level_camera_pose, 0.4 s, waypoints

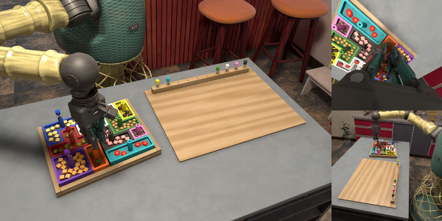R -195 611 525, -1 100 -2, -63 -2 -78, 14. Base. Camera 748, 1 69 73, 100 -2 0
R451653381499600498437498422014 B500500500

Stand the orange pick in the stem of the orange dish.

R451655381499600498437498422006
